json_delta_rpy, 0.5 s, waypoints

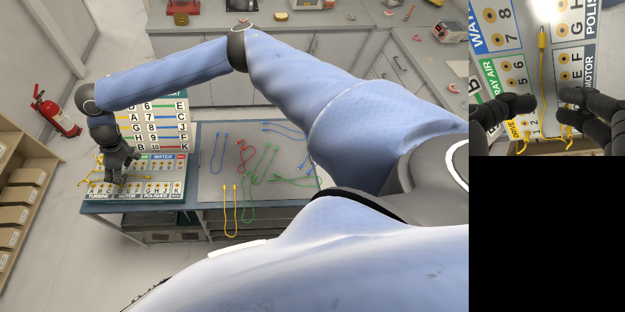R 671 182 127, 10 17 -98, -81 59 2, 24, tips 0 -24 159, 15 23 160, -15 23 160. Base. Head -25 58. Camera 120 -33 900, 47 -22 -85, -43 -90 0

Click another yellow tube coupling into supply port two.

{"arm": {"position": {"x": -10.4, "y": -32.2, "z": -33.8}, "rotation": {"roll": -9.7, "pitch": 5.7, "yaw": 2.4}, "thumb": {"thumb_x": 0.0, "thumb_y": -0.6, "thumb_z": 0.1}, "index": {"index_x": 0.0, "index_y": 0.4, "index_z": 0.0}, "middle": {"middle_x": 0.0, "middle_y": 0.4, "middle_z": -0.6}}, "base": {"forward": 0.1, "left": 0.1, "turn_left": 0.0}, "head": {"pan": 0.1, "tilt": 0.0}}
